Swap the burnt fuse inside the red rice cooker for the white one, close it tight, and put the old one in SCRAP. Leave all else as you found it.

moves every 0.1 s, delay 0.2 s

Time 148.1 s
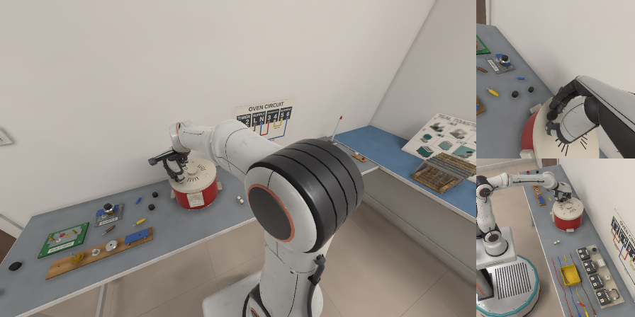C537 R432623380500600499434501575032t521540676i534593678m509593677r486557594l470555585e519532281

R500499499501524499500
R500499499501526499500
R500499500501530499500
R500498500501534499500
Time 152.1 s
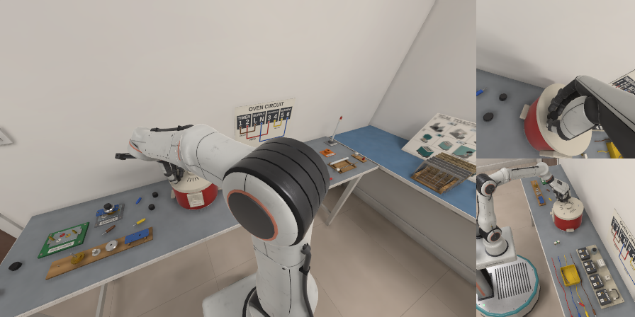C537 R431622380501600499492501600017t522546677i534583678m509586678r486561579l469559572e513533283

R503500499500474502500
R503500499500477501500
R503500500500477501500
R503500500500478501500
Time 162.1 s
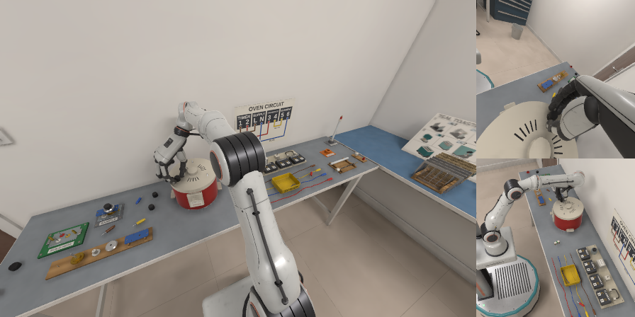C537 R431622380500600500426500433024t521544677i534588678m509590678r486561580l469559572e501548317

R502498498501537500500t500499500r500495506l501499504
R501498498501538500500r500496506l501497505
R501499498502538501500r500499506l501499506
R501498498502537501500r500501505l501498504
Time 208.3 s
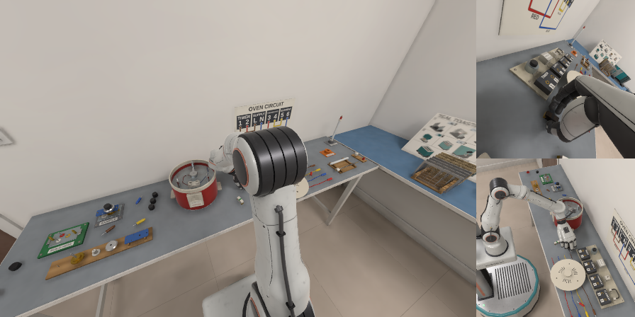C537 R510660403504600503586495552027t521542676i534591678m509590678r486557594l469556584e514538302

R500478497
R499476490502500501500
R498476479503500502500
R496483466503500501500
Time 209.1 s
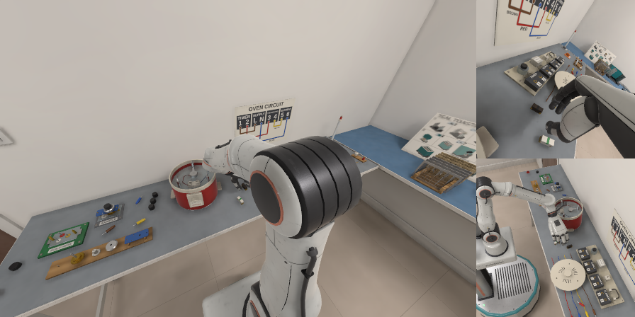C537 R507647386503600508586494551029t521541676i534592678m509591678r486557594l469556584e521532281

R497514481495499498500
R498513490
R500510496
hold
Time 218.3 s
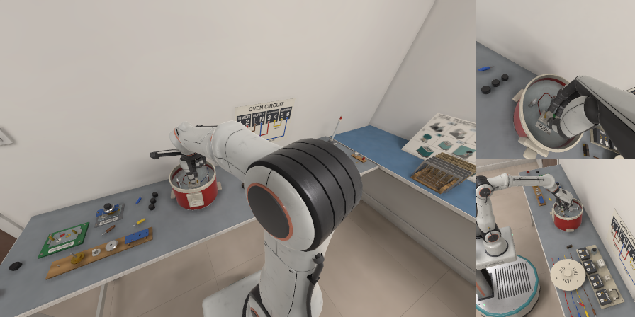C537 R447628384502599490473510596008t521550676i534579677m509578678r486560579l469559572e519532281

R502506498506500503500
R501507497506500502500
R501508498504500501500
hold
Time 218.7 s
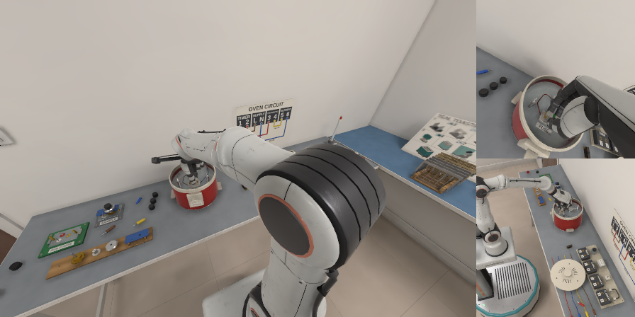C537 R447628384498600498473501596008t521550676i534579677m509578677r486560579l469559572e522531277

hold
R501509500
R501511499
R501513499
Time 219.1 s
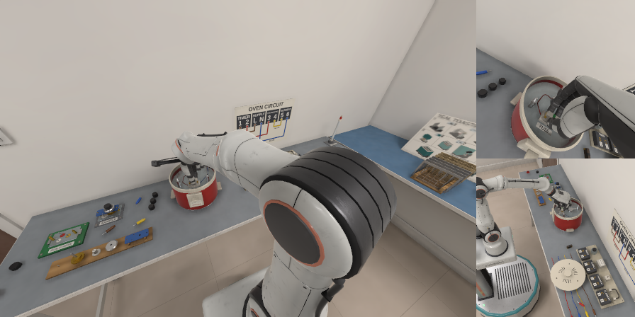C537 R447628384498600500472499596008t521550676i534579677m509578677r486560579l469559572e522531276

R501514500
hold
R501511499
hold
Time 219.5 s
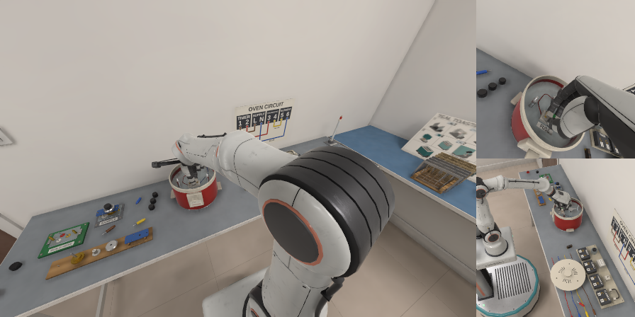C537 R447629384497600501472499596008t521550676i534579677m508578677r486560579l469559572e522531277

hold
hold
R503513498498500502500
R504514498497500504500
R504515497
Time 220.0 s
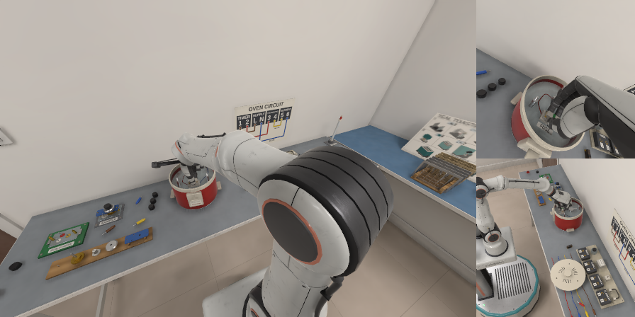C537 R447629384497600501472498596008t521550676i534579677m508578677r486560579l469559572e522531277

hold
R502516496499501498500
R502515496499501496500
R502510496
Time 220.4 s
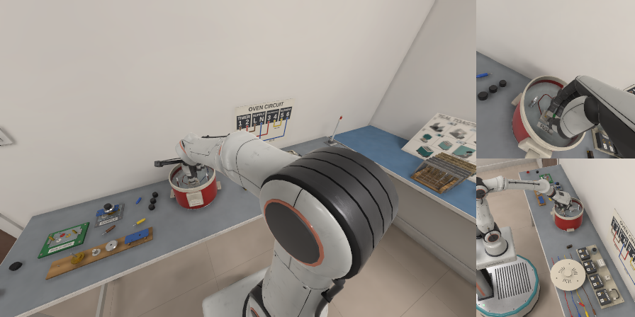C537 R447629384494600501472498596008t522550676i534579677m508579676r486560579l469559572e523531276

R502505497498500498500
R502502498
R501500498
R501499499
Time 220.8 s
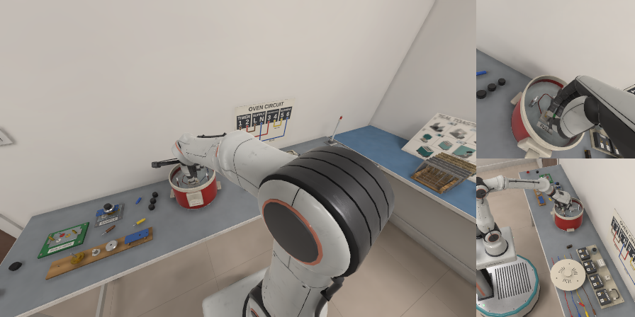C537 R447629384498600501472498596008t521550676i534580677m509579677r486560579l469559572e522531276

R501498499
hold
hold
R501499499t503524491i497488496m499488495
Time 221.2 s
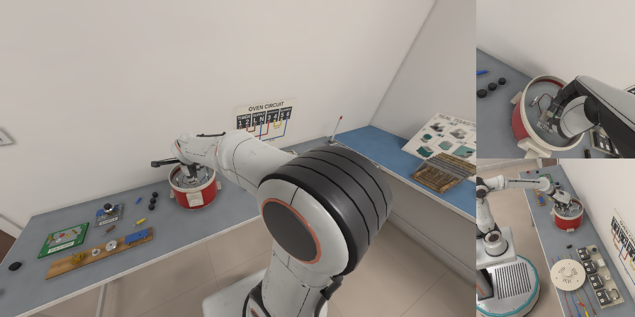C537 R447629384498600500472499596008t521550676i534579677m509579677r486560579l469559572e522531276

Rt501508498i499496499m500496499
Rt500499500i500501500m500501500
Rt500499500m500501500
Rt500499499i500502499m500502499
R501500500t500498500i500502500m500502500
Rt500495500i500506500m500507500r500499502l500499502
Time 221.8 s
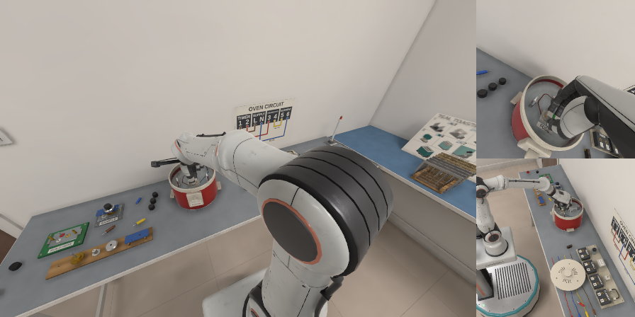C537 R447629384498600500472499596013t521547676i534582678m509581678r486560579l469559572e522531276

Rt500494500i500507500m500509500r500496504
Rt500497500i500506500m500507500r500498509l501497507
Rr500499506l501498505
R501499499r500500504l501497505
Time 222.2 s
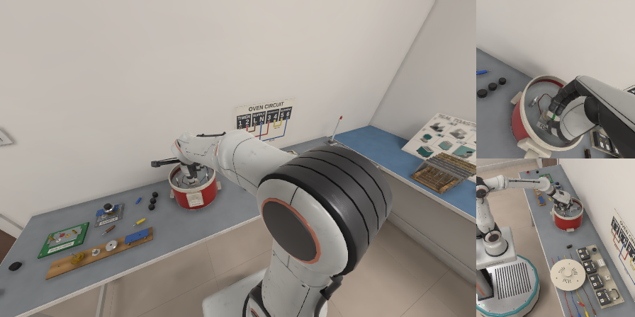C537 R447629384498600500472499596026t521542676i534589677m509590677r486557584l469558575e522531277

R501494499r500500503l501499506
R501488500t500497500i500504500m500504500
R502480500t500491500i500510500m500509500r500500503l501500503
R505477500t500486500i500514500m500514500r500500503l500500501
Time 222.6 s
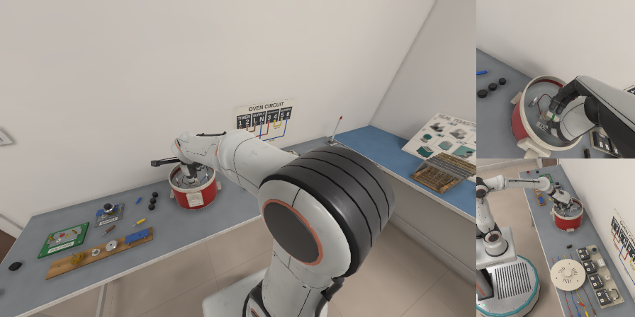C537 R447627384498600500472499596028t521542676i534591678m509591678r486557590l470555583e523531276

R516478502501501501500t500485500i500514500m500514500r500500503l500500501
R530483505501502501500
R542490507500502500500
R549497509499502499500
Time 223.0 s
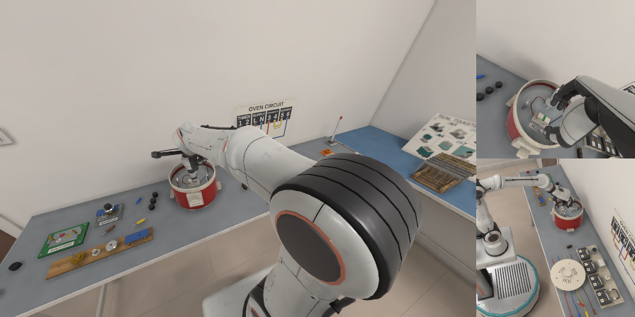C537 R454618385497600501474498596061t521526676i534607678m509607678r486557593l470555585e527531271

R555502510498502498500
R559506511497502497500
R560508512497502498500
R560509511497501498500
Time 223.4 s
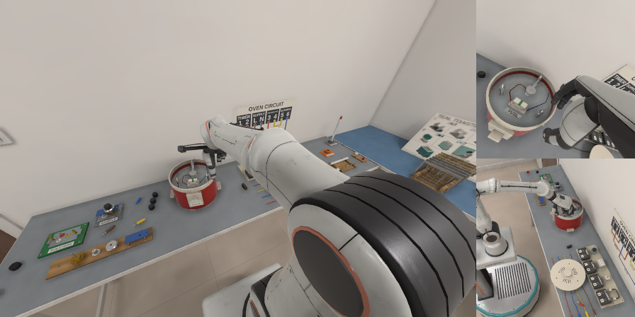C537 R474618389498600499476500597063t521524676i534608678m509608678r486557593l470555585e528531267

R562511511498500498500
R560512511499500498500
R561513511499499498500
R561513511499499499500
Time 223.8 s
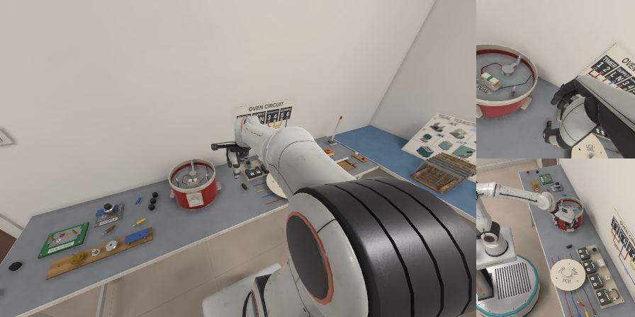C537 R500622394500600496477504597063t521524676i534608678m509608678r486557593l470555585e527531266

R560514511
R559515510501499499500
R558516510503499499500
R559516510503500499500
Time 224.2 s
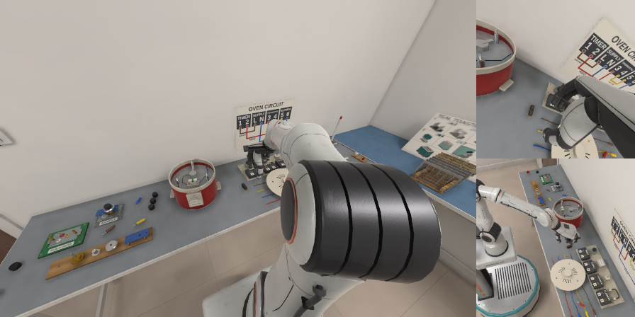C537 R529629399500600495475505597063t521524676i534608678m509608678r486557593l470555585e527531275

R559517509503501499500
R556518509503502499500
R550518508502502499500
R542516507501502499500
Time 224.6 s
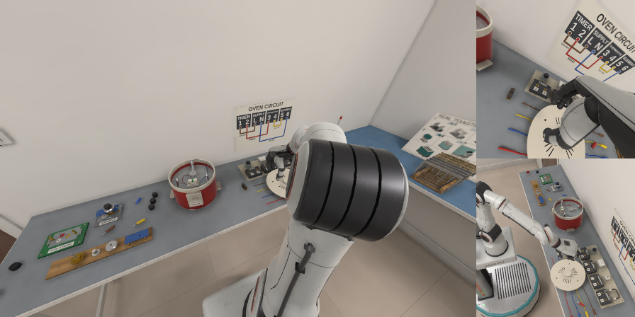C537 R554637404499600499476501597063t521524676i534608678m509608678r486557593l470555585e532533286

R532514505
R524512504501501499500
R513510502
R505507501
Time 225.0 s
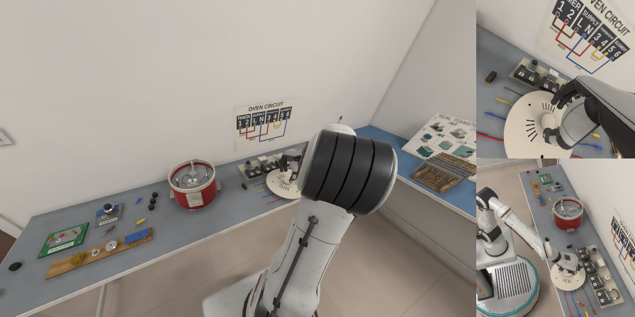C537 R568643406499600499478500598063t521524676i534608678m509608678r486557593l470555585e537534292

R500503500
hold
hold
hold
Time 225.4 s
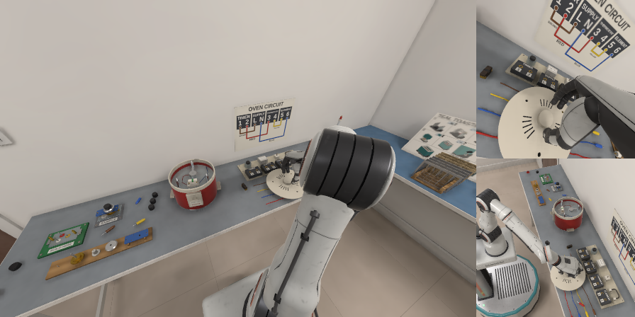C537 R571645407500600500478500598063t521524676i534608678m509608678r486557593l470555585e539535295

hold
hold
R499499499
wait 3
R498502498
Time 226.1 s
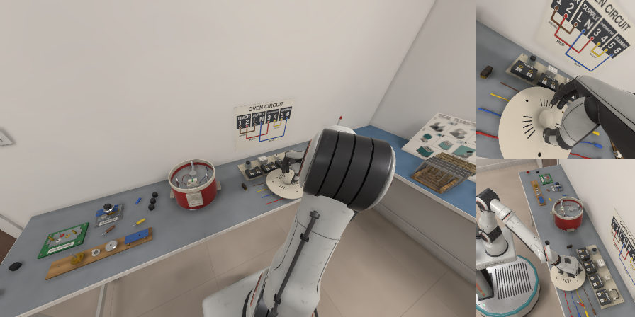C537 R571645407500600500478500598063t521524676i534608678m509608678r486557593l470555585e539535295

R497505497
R496509496
R496512497
R497512498
R498509499
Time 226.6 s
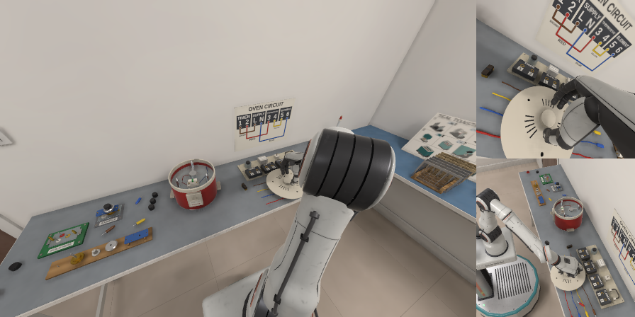C537 R569648406500600500478500598063t521524676i534608678m509608678r486557593l470555585e539535295

R499506499
R499503499
Ri500501501
hold
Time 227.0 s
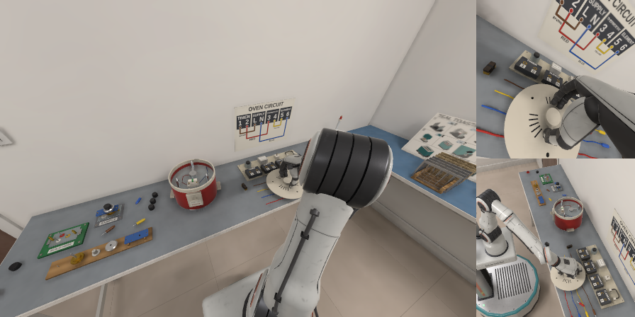C537 R569652406500600500478500598063t521524676i534608677m509608677r486557593l470555585e539536296

R500502499t500504501i500498501m500498501
Rt500505500i500495500m500496500
Rt500505500i500494500m500495500
Rt500505500i500494500m500495500
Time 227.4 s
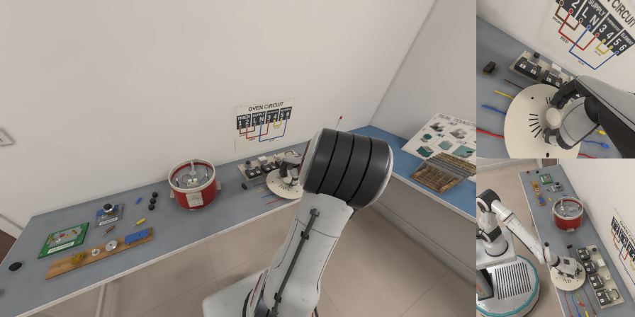C537 R569652406500600501479499598062t521525677i534608678m509608678r486557593l470555585e539536296

Rt500504500i500494500m500495500
Rt500504500i500493500m500495500
Rt500505500i500493500m500495500
Rt500505500i499493499m500495500
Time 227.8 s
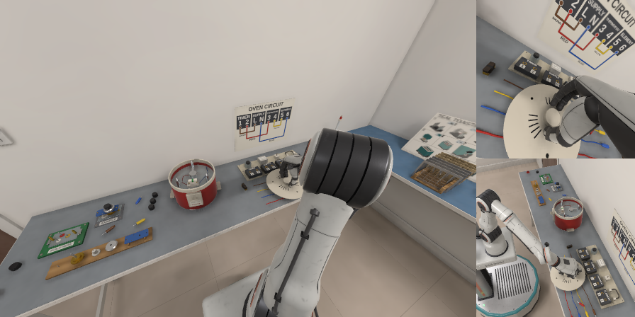C537 R569652406500600501479499598052t521529677i534603679m509602678r486557593l470555585e539536296

Rt500500499i499492499m500495500
Rt500499500i500493500m501500500
Rt500505499i500498499m500498499
Rt501515498i499497499m500497499r500500497l501501497
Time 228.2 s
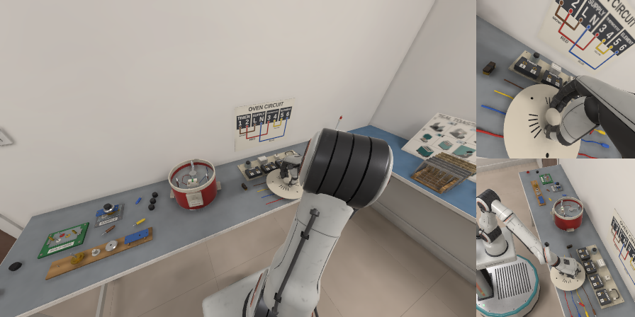C537 R569652406500600500479500598043t521531677i534595678m509596678r486557593l470555585e539536296

Rt502522496i499494498m499492498r500500496l501501496
Ri499492498m500492497r500500496
Rt502520496i499491498m500491497r500500496l501501496
Rr500500496
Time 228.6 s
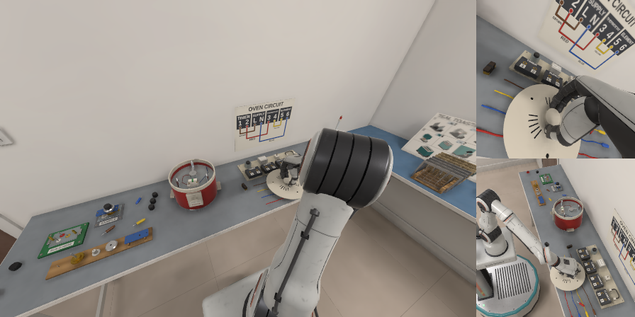C537 R569652406500600500478500598040t521534677i534595678m509595678r486557590l470556581e539536296

Rr500501496l501501497
Rr500501496l500501497
hold
Rr499501496l500501497
